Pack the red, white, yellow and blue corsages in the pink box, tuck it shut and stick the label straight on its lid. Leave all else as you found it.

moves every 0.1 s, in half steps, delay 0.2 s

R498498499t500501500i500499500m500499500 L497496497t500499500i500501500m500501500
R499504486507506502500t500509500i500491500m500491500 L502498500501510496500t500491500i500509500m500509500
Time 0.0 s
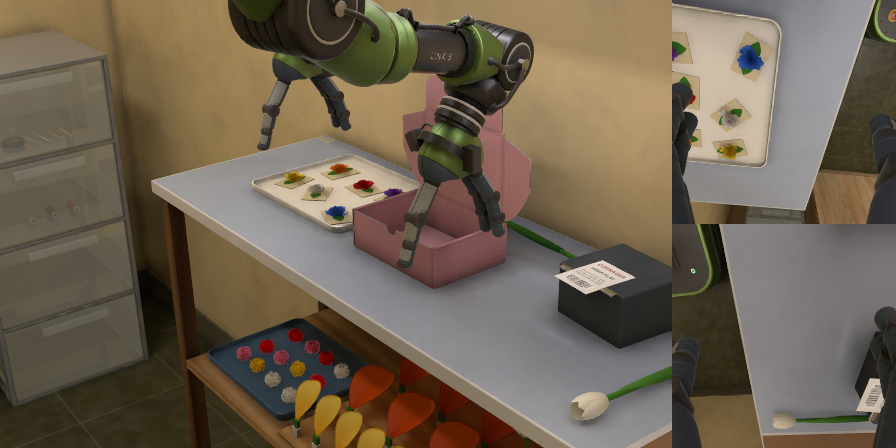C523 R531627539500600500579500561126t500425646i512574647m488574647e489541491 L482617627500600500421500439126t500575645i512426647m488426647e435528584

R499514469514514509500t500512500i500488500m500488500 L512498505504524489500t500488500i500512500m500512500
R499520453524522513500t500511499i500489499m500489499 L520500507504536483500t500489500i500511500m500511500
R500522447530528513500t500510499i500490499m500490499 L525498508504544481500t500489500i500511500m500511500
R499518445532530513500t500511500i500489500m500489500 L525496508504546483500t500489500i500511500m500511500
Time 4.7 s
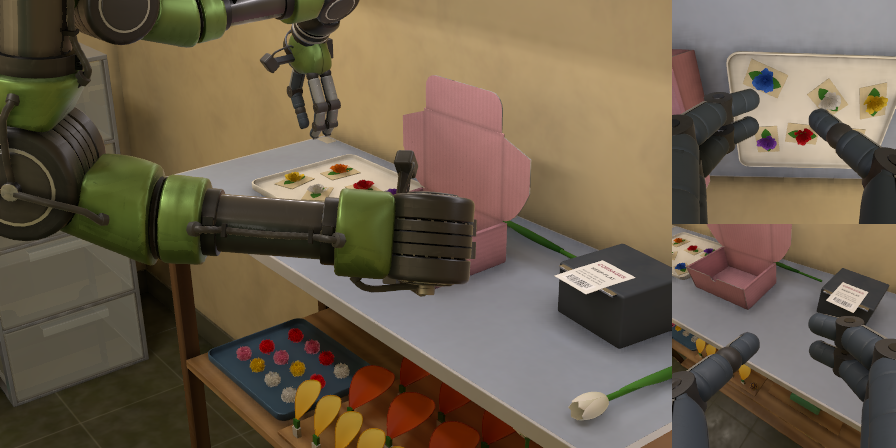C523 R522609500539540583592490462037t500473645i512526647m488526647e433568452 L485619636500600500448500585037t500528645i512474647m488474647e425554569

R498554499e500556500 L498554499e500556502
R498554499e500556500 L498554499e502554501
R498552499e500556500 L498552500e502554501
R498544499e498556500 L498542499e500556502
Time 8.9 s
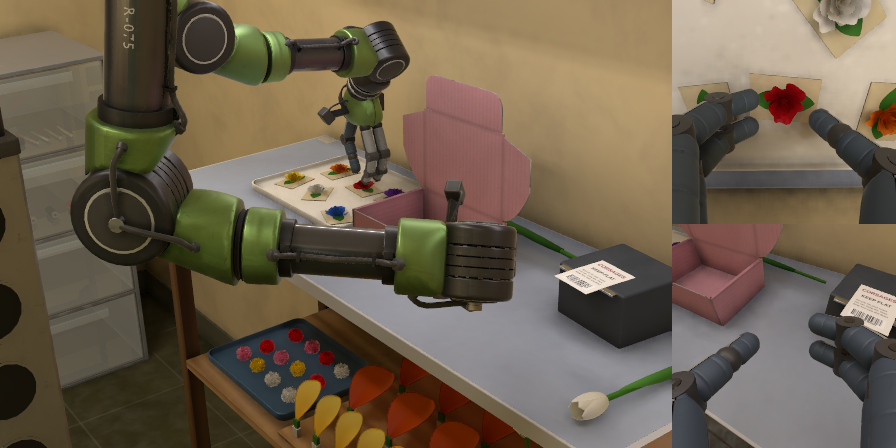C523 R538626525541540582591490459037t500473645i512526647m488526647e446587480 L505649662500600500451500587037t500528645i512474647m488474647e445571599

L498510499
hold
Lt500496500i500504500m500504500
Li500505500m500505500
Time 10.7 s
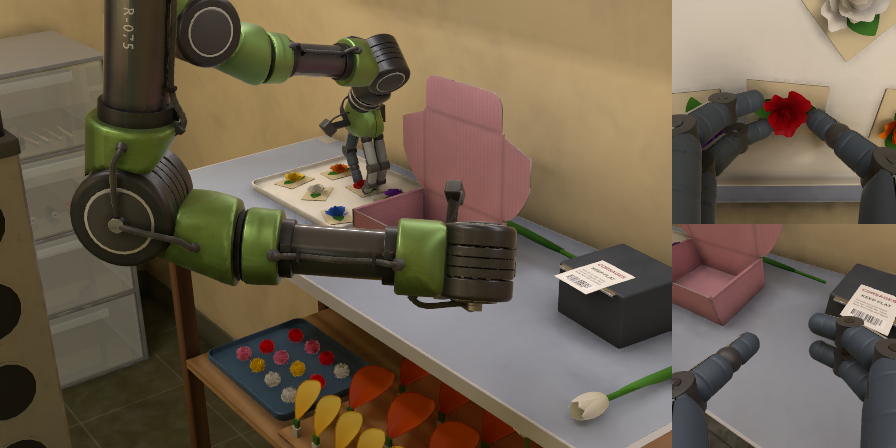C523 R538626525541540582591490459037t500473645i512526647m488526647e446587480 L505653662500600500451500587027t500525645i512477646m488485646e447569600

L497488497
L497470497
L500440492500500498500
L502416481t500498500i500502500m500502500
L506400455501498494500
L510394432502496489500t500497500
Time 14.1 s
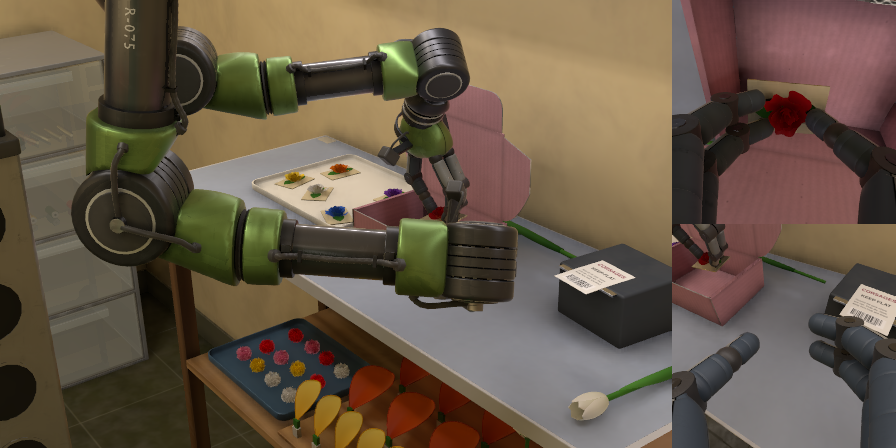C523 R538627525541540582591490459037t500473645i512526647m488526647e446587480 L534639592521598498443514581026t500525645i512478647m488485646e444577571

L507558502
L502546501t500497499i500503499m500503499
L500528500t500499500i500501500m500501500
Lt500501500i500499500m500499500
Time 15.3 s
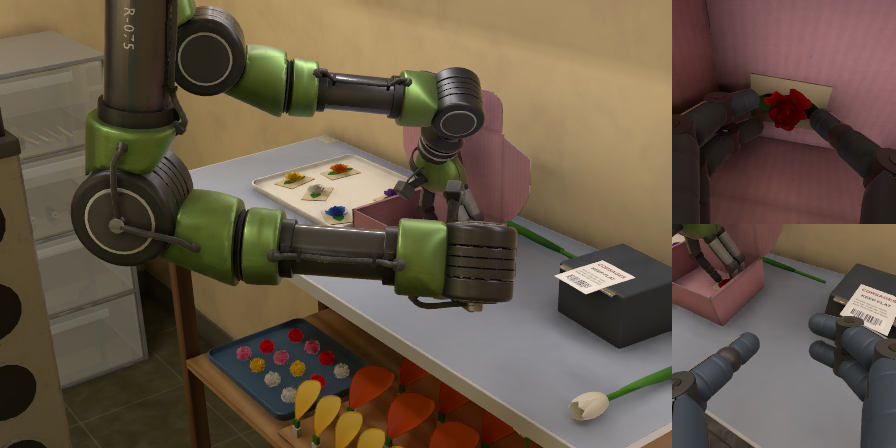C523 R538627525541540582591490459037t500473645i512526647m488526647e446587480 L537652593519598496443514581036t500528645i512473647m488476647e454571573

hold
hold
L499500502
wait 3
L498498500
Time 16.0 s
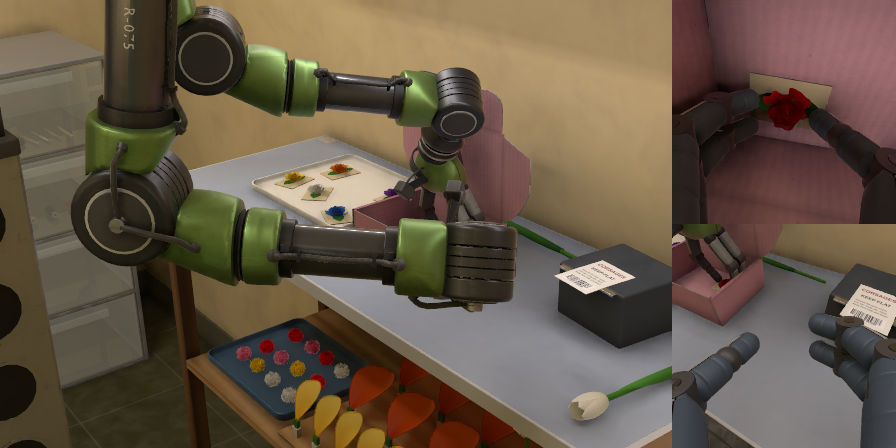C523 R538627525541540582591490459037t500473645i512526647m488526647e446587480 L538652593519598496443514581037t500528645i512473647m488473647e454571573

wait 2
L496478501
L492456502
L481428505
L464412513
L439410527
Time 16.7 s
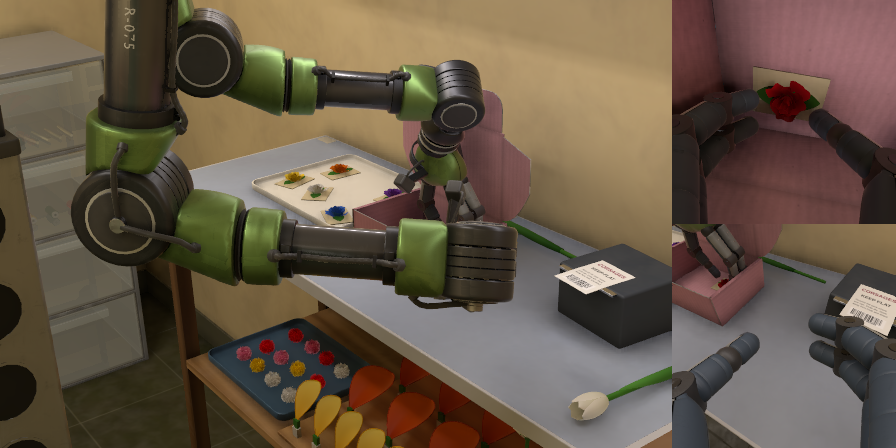C523 R538627525541540582591490459037t500473645i512526647m488526647e446587480 L537648593519598496443514581037t500528645i512473647m488473647e453572573

L416418545
L398432565
L392446581500504500500
L395460595503518503500
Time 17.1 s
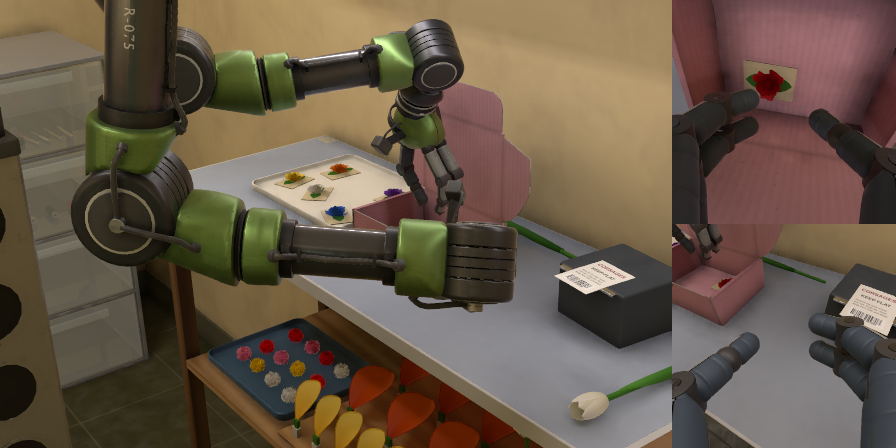C523 R538627525541540582591490459037t500473645i512526647m488526647e446587480 L528635598520598497443514581037t500528645i512473647m488473647e443577573

L403472603506534507500
L414482611507546511500
L420488620509554512500
L423492625509556512500
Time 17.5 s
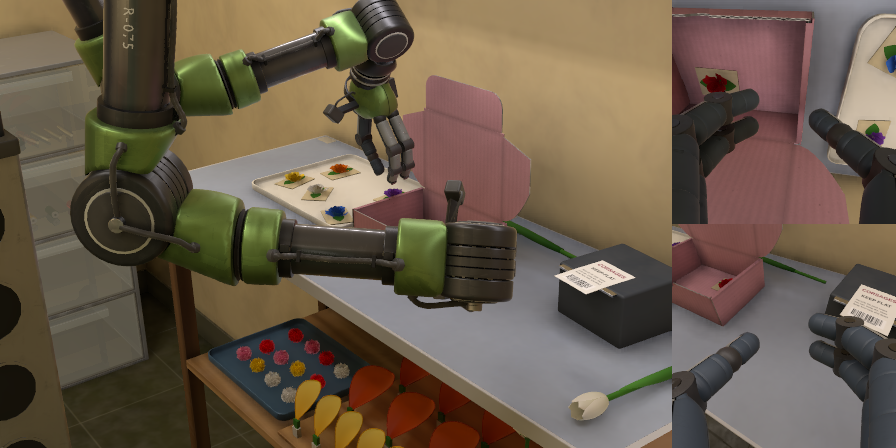C523 R538626525541540582591490459037t500473645i512526647m488526647e446587480 L512628613517598495452512587037t500528645i512473647m488473647e430583576

L425496627509556512500
L426502622509556512500
L431510615509556510500
L435526608509552510500
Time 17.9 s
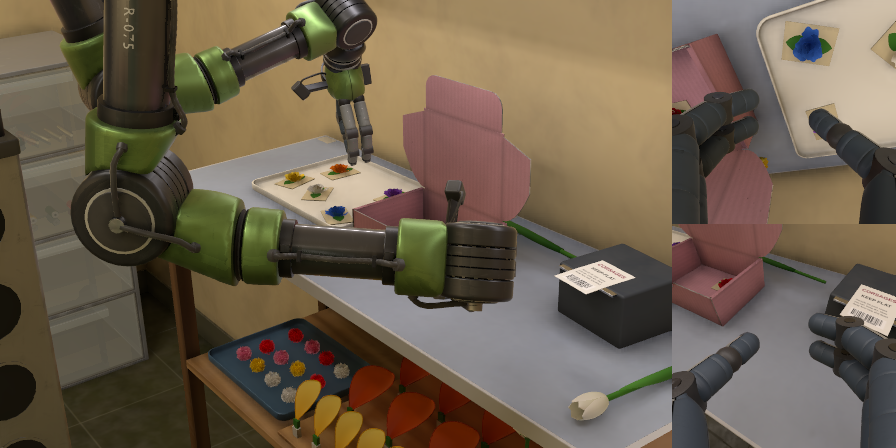C523 R538626525541540582591490459037t500473645i512526647m488526647e446587480 L500627633509599495480507598037t500528645i512473647m488473647e423585579

L439544599508546508500
L445562589508542508500
L453570577508538506500
L467554553505526505500
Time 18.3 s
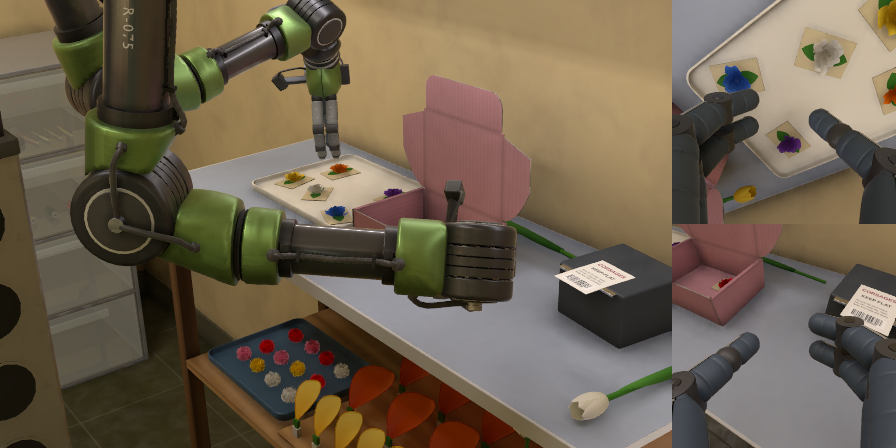C523 R538626525541540582591490459037t500473645i512526647m488526647e446587480 L490632650503600497508503600037t500528645i512473647m488473647e419585582

L480530529
L492510510
L496502501502502500500
hold
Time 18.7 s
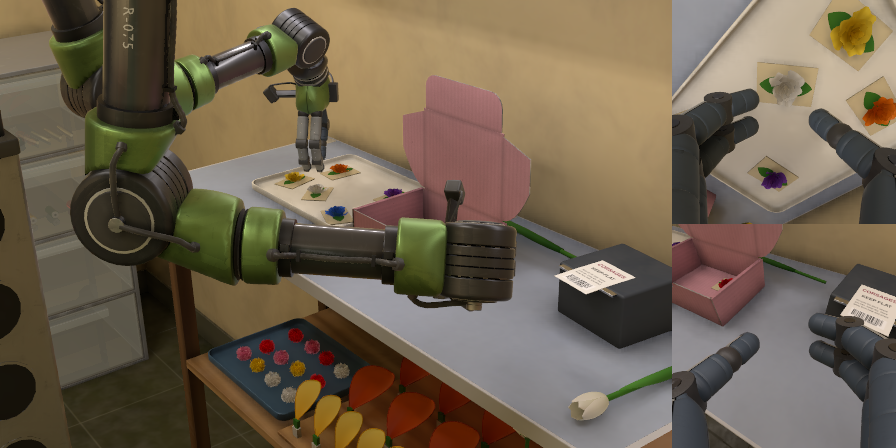C523 R538626525541540582591490459037t500473645i512526647m488526647e446587480 L485640659500600499522501598037t500528645i512473647m488473647e417585584

hold
hold
L500522500
L500544500
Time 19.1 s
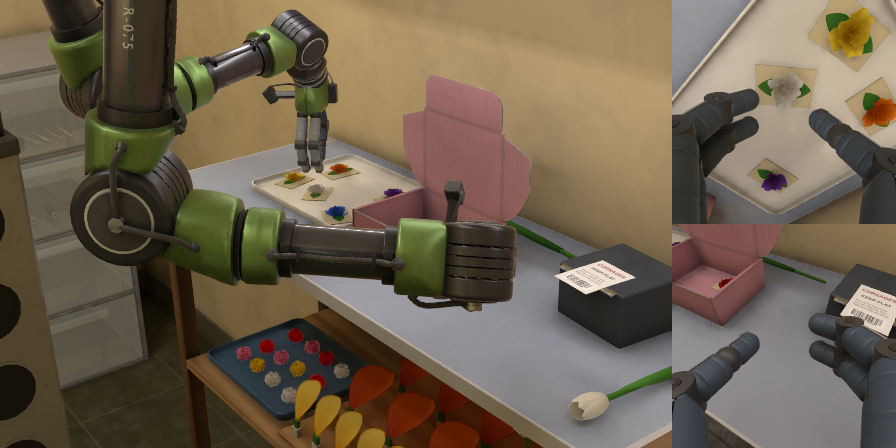C523 R538626525541540582591490459037t500473645i512526647m488526647e446587480 L485641659500600500523500597037t500528645i512473647m488473647e417585584

L498558500
L498558500
L498548500
L498538499
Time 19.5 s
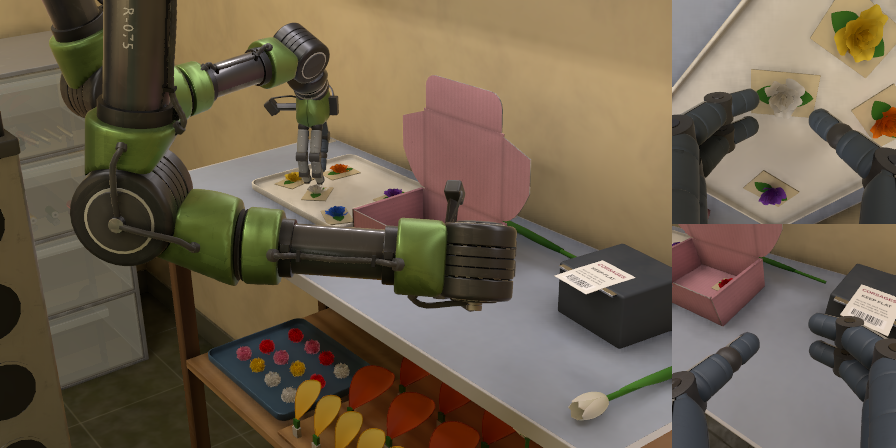C523 R538626525541540582591490459037t500473645i512526647m488526647e446587480 L485647659500600500523500597037t500528645i512473647m488473647e417585584

L498524499
hold
hold
Lt500497500i500504500m500504500
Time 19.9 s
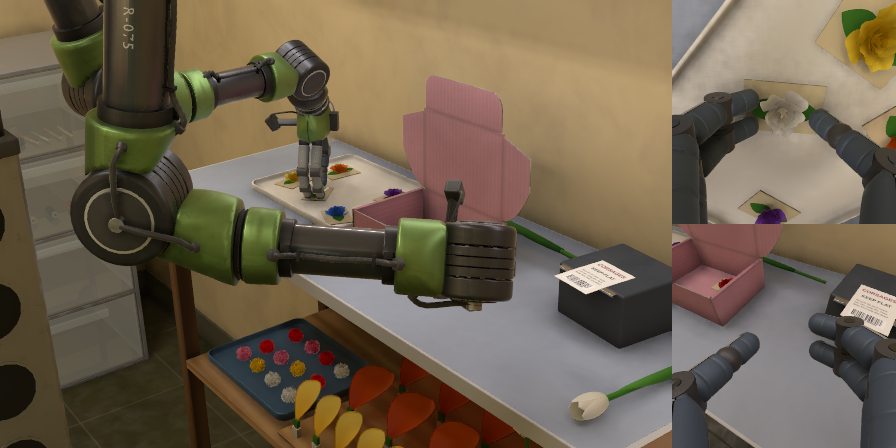C523 R538626525541540582591490459037t500473645i512526647m488526647e446587480 L485653659500600500523500597037t500528645i512473647m488473647e418585584

Lt500496500i500505500m500505500
Lt500496500
Lt500496500i500505500m500505500
Lt500501500i500499500m500505500
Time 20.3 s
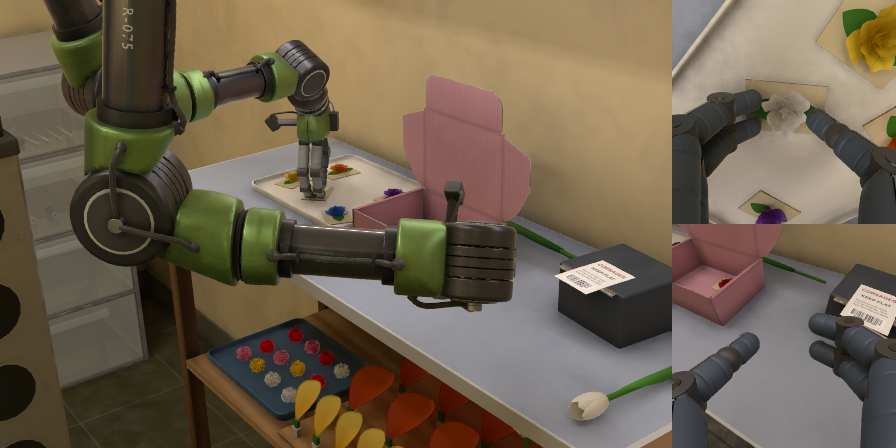C523 R538626525541540582591490459037t500473645i512526647m488526647e446587480 L485653659500600500523500597032t500525645i512476646m488477646e418585585

hold
Lm500505500
Lm500504500
Lm500504500
Li500501500m500499500
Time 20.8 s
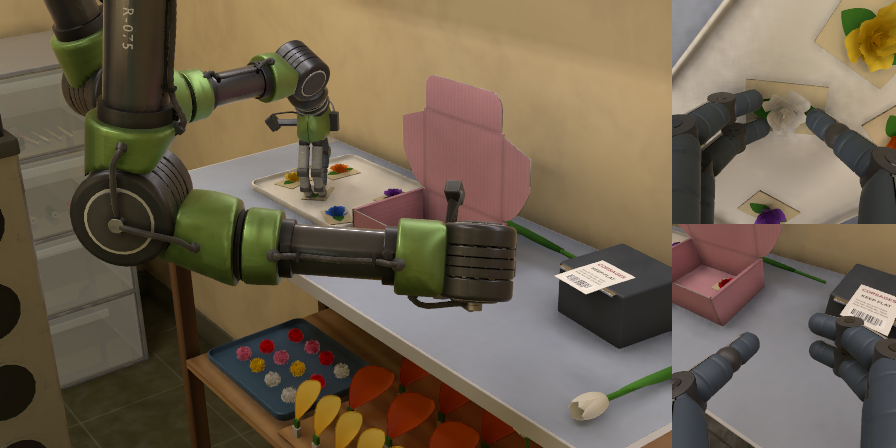C523 R538626525541540582591490459037t500473645i512526647m488526647e446587480 L485653659500600500523500597029t500525645i512476646m488484646e418585584

Lt500496499i500503499m500502499
Lt500495499i500504499
Lm500503499
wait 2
L498488499
L497472497
L501444494500498498500t500497500i500502500
L505422485501494498500t500498500m500502500
L514406466502484493500
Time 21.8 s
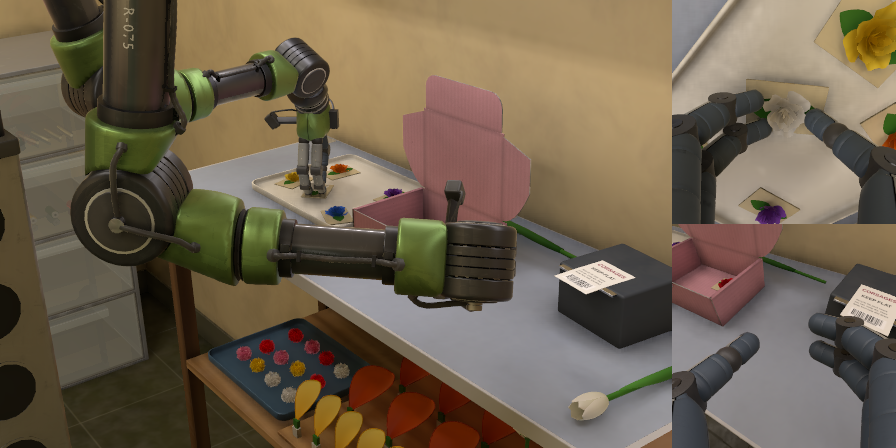C523 R538626525541540582591490459037t500473645i512526647m488526647e446587480 L485651659500600500523500597027t500524645i512477646m488484646e418585584

L523400443505472488500i500503500
L534406420506464484500t500496499m500503499
L541422404508460482500i500504499m500504499
L547444394508458482500t500495499
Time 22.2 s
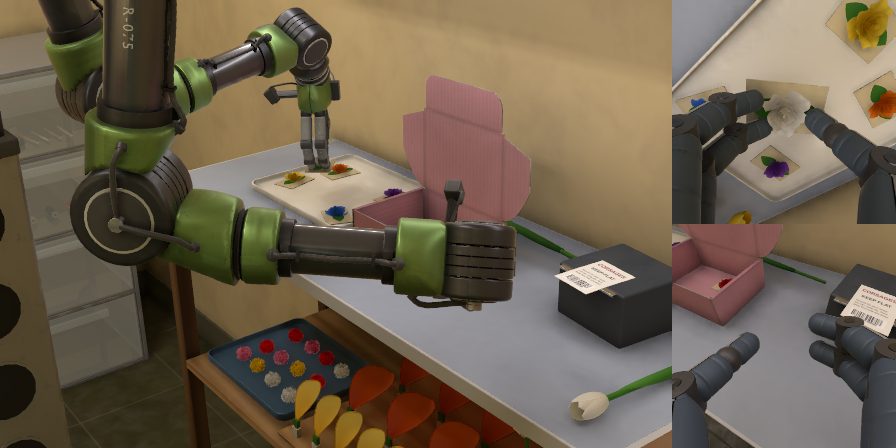C523 R537626525541540582591490459037t500473645i512526647m488526647e446587480 L487637654504600502513497599027t500524645i512477646m488484646e416586581

L549466387508458482500
L554482382507458480500i500504499
L557494375507458480500
L558500373507458480500
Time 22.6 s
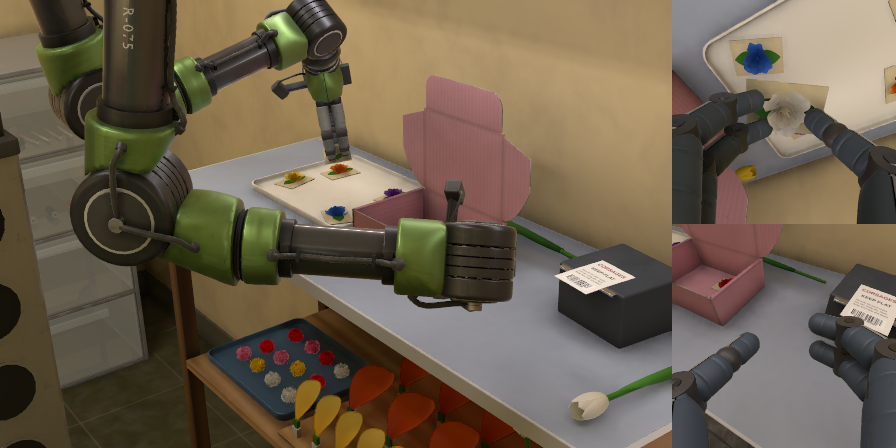C523 R538626525541540582591490459037t500473645i512526647m488526647e446587480 L495628637513599509490492599026t500524645i512477646m488484646e414587576

L558504371507458480500
L558504371507458480500
L558504371507456480500
L560502371507456480500
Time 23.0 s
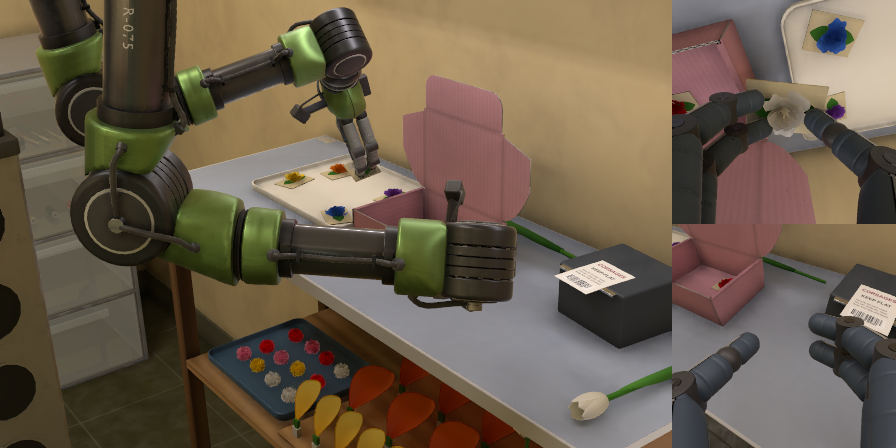C523 R538626525541540582591490459037t500473645i512526647m488526647e446587480 L505628617521596518466490594026t500524645i512477646m488484646e415587572

L555502376508460482500
L540502410505470486500
L521500450
hold
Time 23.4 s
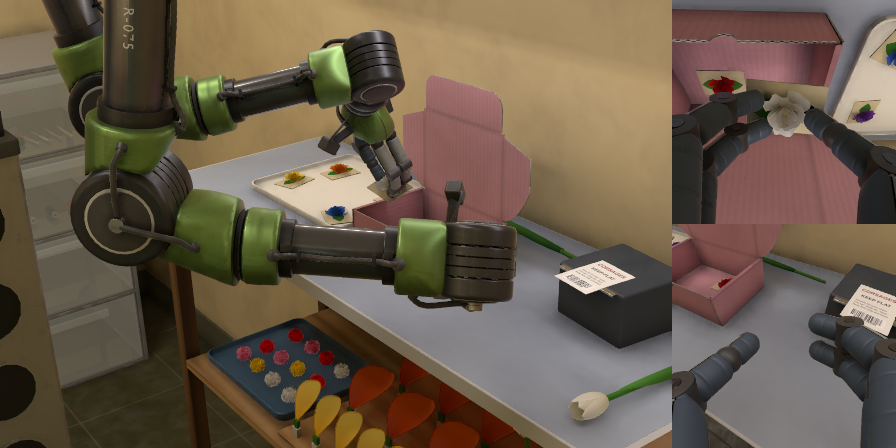C523 R538626525541540582591490459037t500473645i512526647m488526647e446587480 L514628597526592528444491582026t500524645i512477646m488484646e423586568

Lt500497499i500503499m500503499
hold
hold
L519516518495502512500
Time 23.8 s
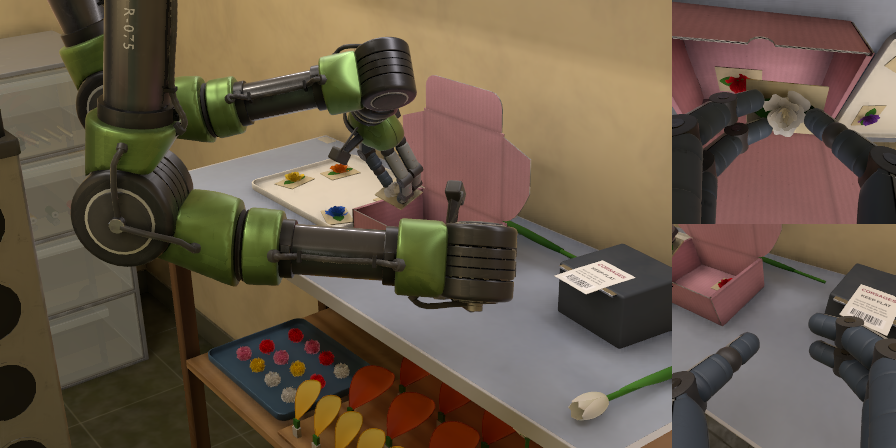C523 R538626525541540582591490459037t500473645i512526647m488526647e446587480 L516628593526592530440491579026t500524645i512477646m488484646e426585566

L539534536489502523500
L558548552485500532500
L561554555485500532500
L551558551486500528500t500496499
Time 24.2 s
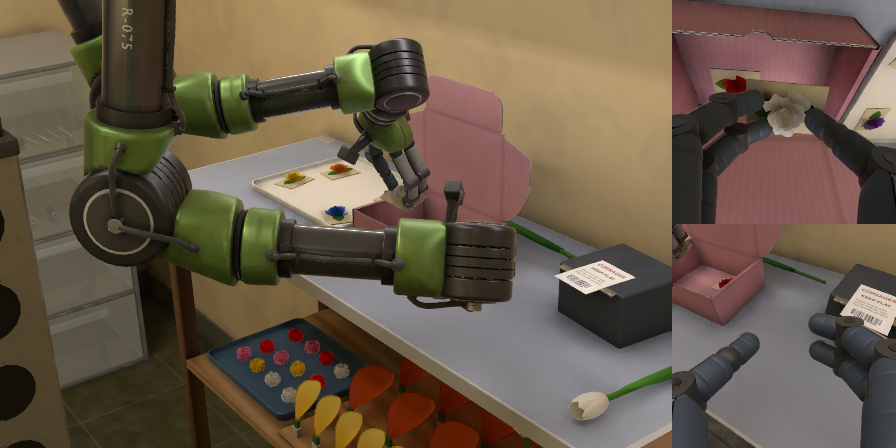C523 R537626525541540582591490459037t500473645i512526647m488526647e446587480 L520632596520594527441490580027t500524645i512477646m488484646e431583567

L536562541491500521500t500495499i500504499
L519566528m500504499
L508566517497500505500
L500558510
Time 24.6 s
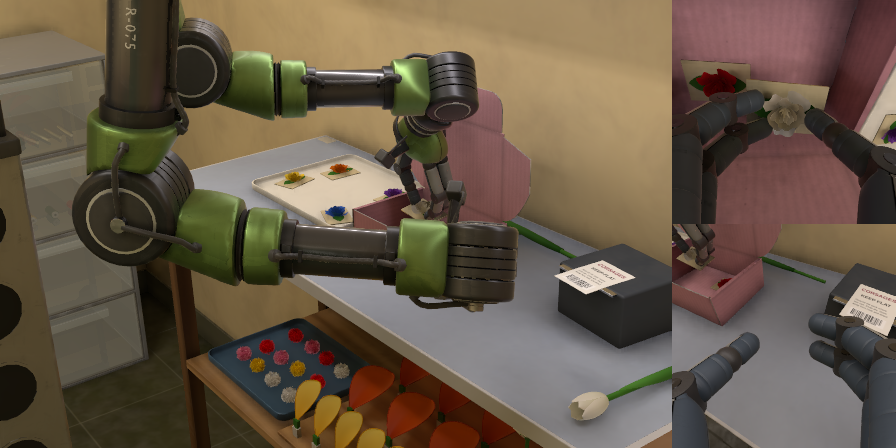C523 R538627525541540582591491459037t500473645i512526647m488526647e446587480 L528642604505598520443486581026t500524645i512477646m488484646e449574571

L499546504t500496499i500503499m500503499
L499528502t500499500i500501500m500501500
Lt500501500i500499500m500499500
Lt500502500i500498500m500498500
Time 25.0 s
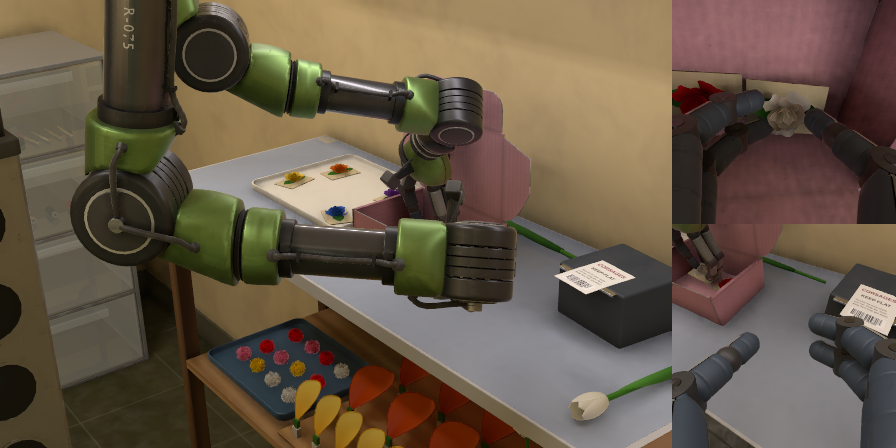C523 R538626525541540582591490459037t500473645i512526647m488526647e446587480 L529651605503598519443486581026t500524645i512477646m488484646e455570573

Lt500503500i500496500m500496500
Lt500503500i500496500
Lt500501500m500494500
Lt500499500i500499501m500493500
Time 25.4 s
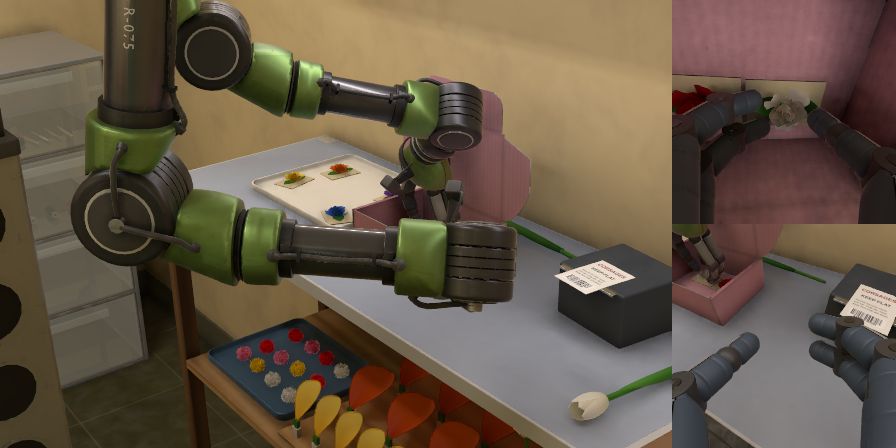C523 R538627525541540582591490459037t500473645i512526647m488526647e446587480 L529652605503598519443486581032t500527645i512475646m488482647e456569573

Lt500499500m500494500
hold
hold
L498480499i500499500
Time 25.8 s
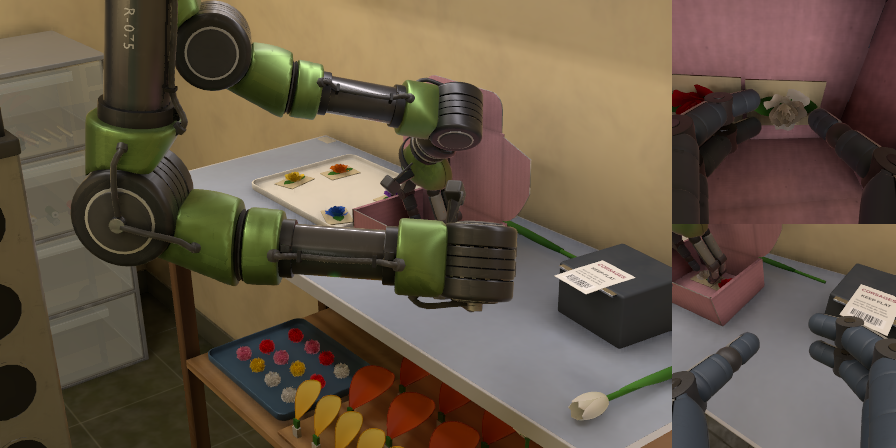C523 R538626525541540582591490459037t500473645i512526647m488526647e446587480 L529652605503598519443486581036t500527645i512474646m488475647e456569573

L497456495
L491426490
L478408487
L452400495502500491500
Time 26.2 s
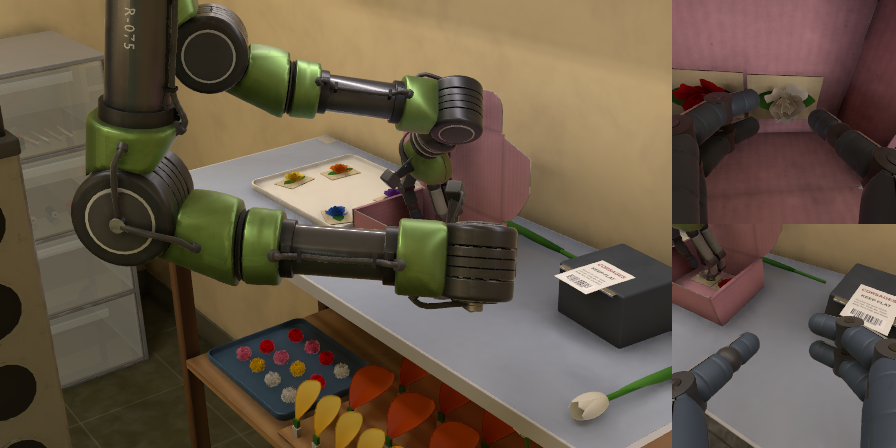C523 R538627525541540582591490459037t500473645i512526647m488526647e446587480 L529648605503598519443486581036t500527645i512473647m488474647e455570573

L424406510505500485500
L406424539505498485500
L403444568502494489500
L409466594495490495500
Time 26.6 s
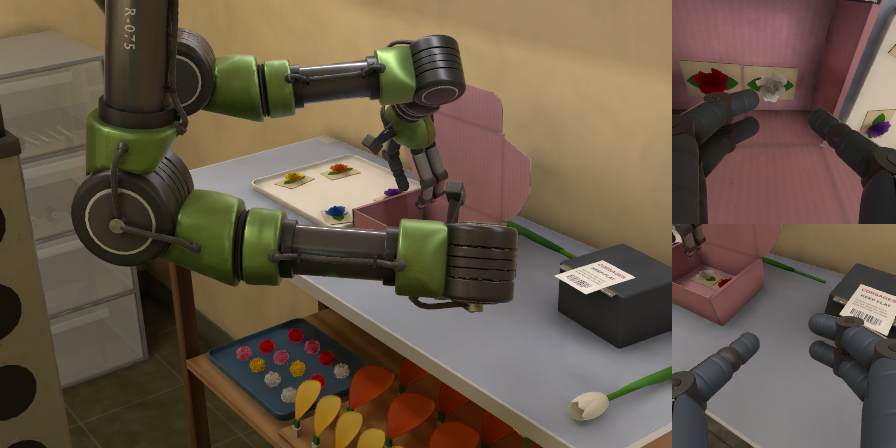C523 R538627525541540582591491459037t500473645i512526647m488526647e446587480 L522633604508598520442488581036t500527645i512473647m488474647e444577571

L415482611492488500500
L420492620489488505500
L423494625489488505500
L422496628489488507500
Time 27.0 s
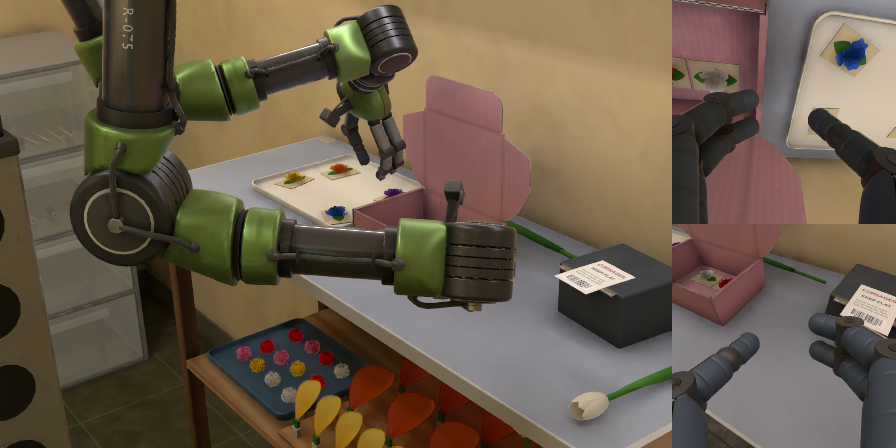C523 R538626525541540582591490459037t500473645i512526647m488526647e446587480 L508628619511598518438492578036t500527645i512473647m488474647e430583574

L422496630489486505500
L422496630489486505500
L424496627489486505500
L426502622489488507500
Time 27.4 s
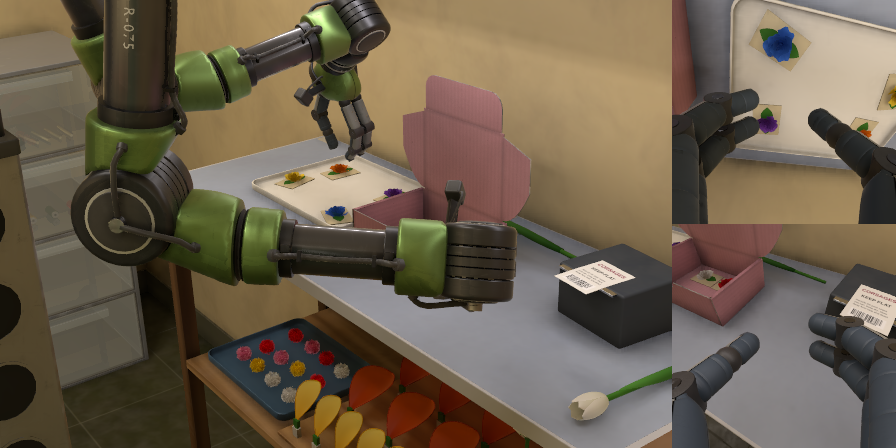C523 R538626525541540582591490459037t500473645i512526647m488526647e446587480 L495627640506599511433496574036t500527645i512473647m488474647e427583581

L431510615489488507500
L435528606491488506500
L438542601493490504500
L444560592493490504500
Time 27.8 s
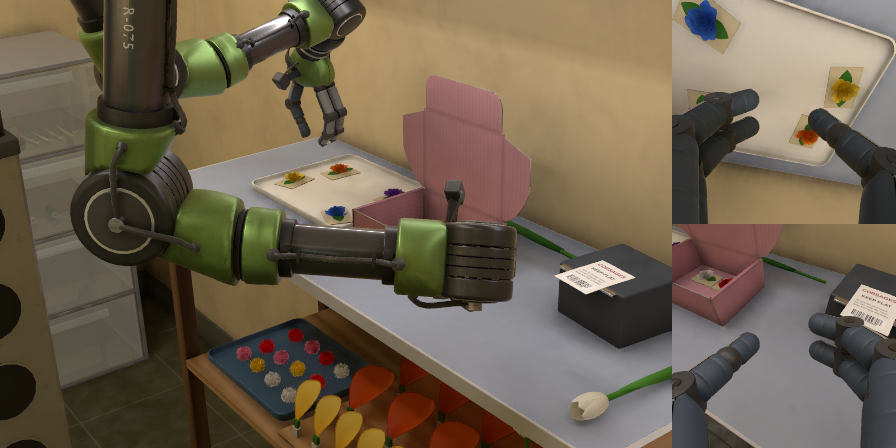C523 R538626525541540582591490459037t500473645i512526647m488526647e446587480 L484628659503600505428499569036t500527645i512473647m488474647e428581589

L451568578493492504500
L467554553
L482530527498496500500
hold
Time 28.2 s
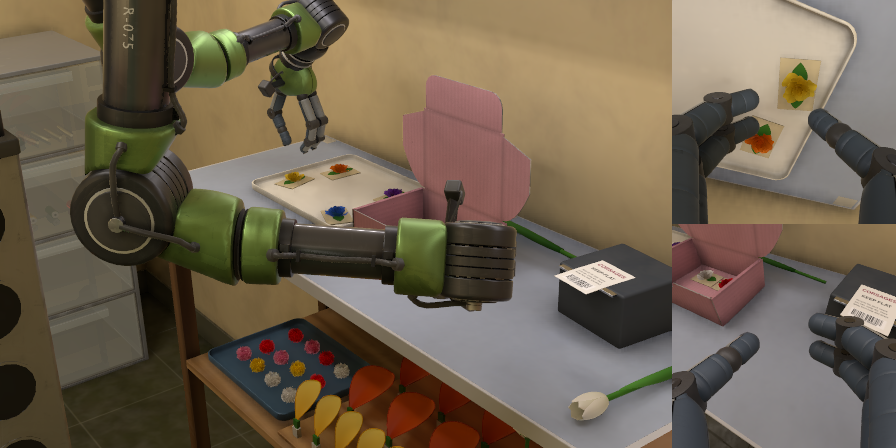C523 R537626525541540582591490459037t500473645i512526647m488526647e446587480 L475638674500600500425500566036t500527645i512473647m488474647e429578598

hold
L498498499
hold
L500512498
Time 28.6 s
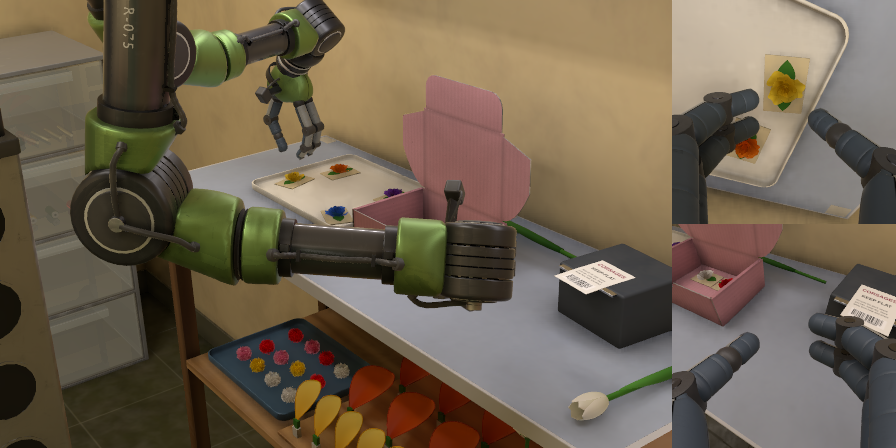C523 R537626525541540582591490459037t500473645i512526647m488526647e446587480 L474640676500600500424500565036t500527645i512473647m488474647e430577601

L500534498
L501552498
L500558498
L499554496
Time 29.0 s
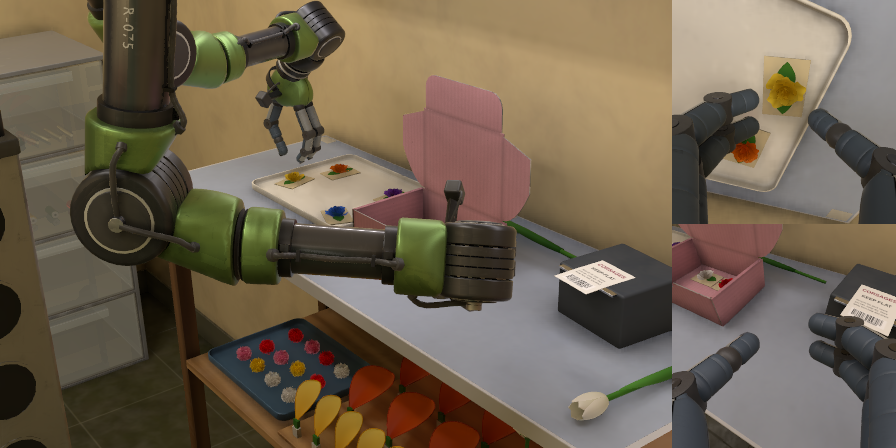C523 R537626525541540582591490459037t500473645i512526647m488526647e446587480 L474643676500600500424500565036t500527645i512473647m488474647e430577601

L499544496
L499530496
L500516498
hold
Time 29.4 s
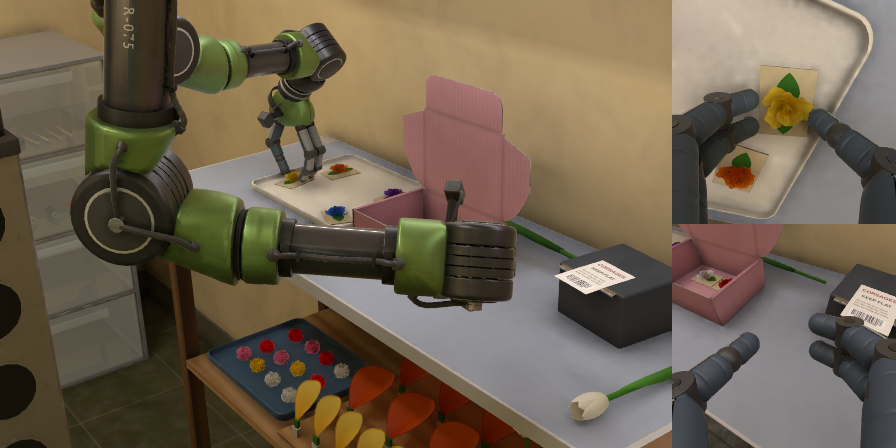C523 R538626525541540582591490459037t500473645i512526647m488526647e446587480 L474652676500600500424500565036t500527645i512473647m488474647e431576602

hold
Lt500495500i500505500m500505500
hold
Lt500501500i500501500m500505500
Lt500501500m500506500
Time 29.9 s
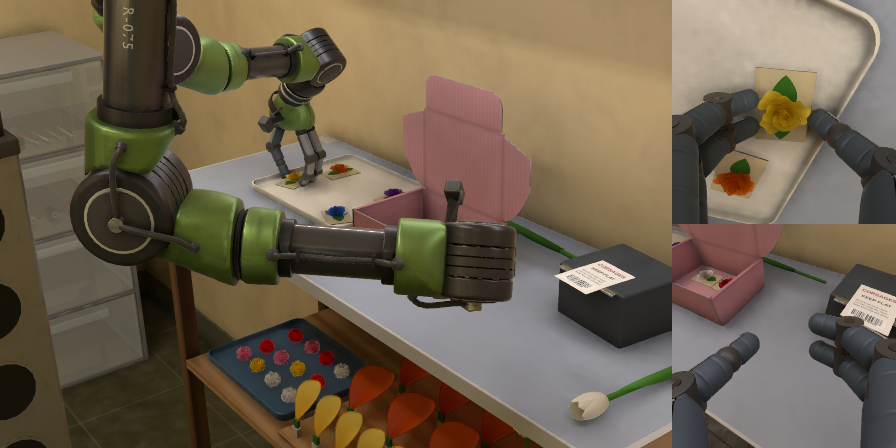C523 R537626525541540582591490459037t500473645i512526647m488526647e446587480 L474653676500600500424500565036t500527645i512474647m488475647e431576603

Lt500496499i500503499m500502499
Lt500491498i500505499m500503499
hold
Li500505499m500504499
Lt500494499m500505499
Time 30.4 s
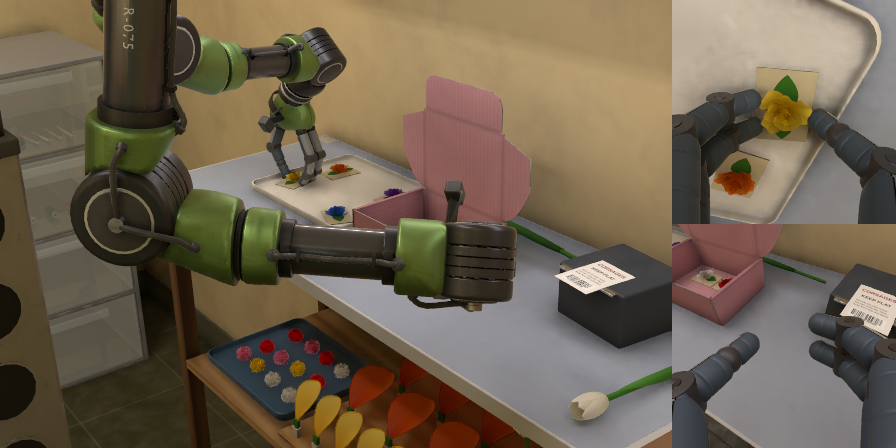C523 R538626525541540582591490459037t500473645i512526647m488526647e446587480 L474653676500600500424500565033t500526646i512475647m488477647e431576603

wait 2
L498486499
L498468499
L502440493
L506418482502502500500
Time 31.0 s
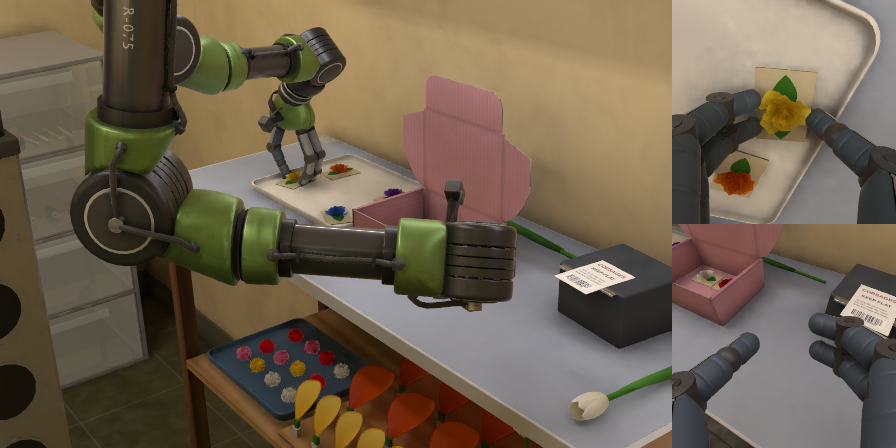C523 R538626525541540582591490459037t500473645i512526647m488526647e446587480 L474653676500600500424500565033t500525646i512475647m488476647e431576602

L517402461501504496500
L528396438502508493500
L541406414502508489500
L550422400504510489500
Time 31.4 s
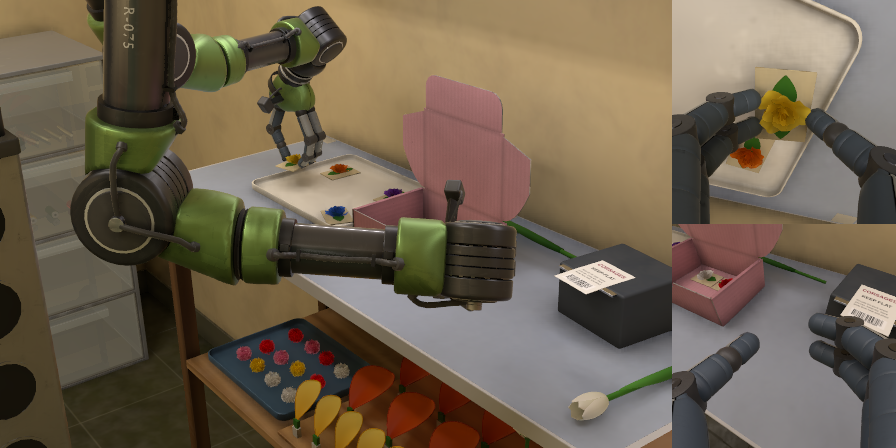C523 R537626525541540582591490459037t500473645i512526647m488526647e446587480 L475642674501600500424500565032t500525646i512475647m488476647e429578599

L555448388502510489500
L558470381502510489500
L561488376501510487500
L564496372503510487500
